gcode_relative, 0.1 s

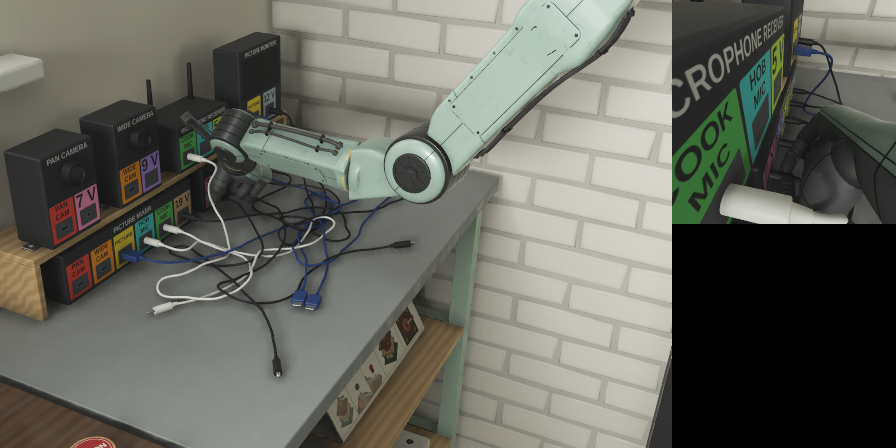R 766 -174 20, 51 1 -86, -11 -99 -7, 0, tips 20 44 128, 24 67 132, 8 54 76, -14 51 67. Base. Camera -47 1004 707, 39 -80 -46, -90 -45 2

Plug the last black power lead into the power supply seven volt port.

G91 G1 X0.0 Y0.0 Z0.0 A0.0 B0.0 C0.0 S0.3
